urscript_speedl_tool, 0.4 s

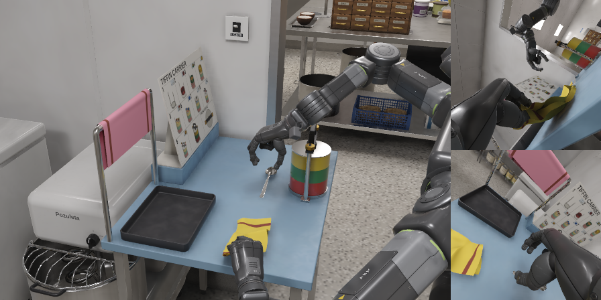R 115 650 1205, -5 99 12, -92 -9 37, 45, tips 15 17 124, 24 77 125, 6 77 125, -10 40 66, -21 39 59. L 38 761 958, -31 42 85, -15 87 -48, 0, tips 16 -41 124, 25 -51 126, 3 -46 125, -10 -43 56, -22 -42 51. Base. Camera 1642, 0 45 89, 100 0 0

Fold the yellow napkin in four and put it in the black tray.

speedl(in_tool([0.000, 0.000, 0.000, 0.00, 0.00, 0.00]), a=5) # right
rq_move(136) # right
set_thumb([0.000, 0.000, 0.000]) # right
set_index([0.000, 0.000, 0.000]) # right
set_middle([0.000, 0.000, 0.000]) # right
set_ring([0.000, 0.000, 0.000]) # right
set_little([0.000, 0.000, 0.000]) # right
speedl(in_tool([-0.005, -0.043, -0.004, -0.13, 0.00, 0.09]), a=5) # left
rq_move(255) # left
set_thumb([0.000, 0.000, 0.000]) # left
set_index([0.000, 0.000, 0.000]) # left
set_middle([0.000, 0.000, 0.000]) # left
set_ring([0.000, 0.000, 0.000]) # left
set_little([0.000, 0.000, 0.000]) # left
set_base([0.000, 0.000, 0.000])
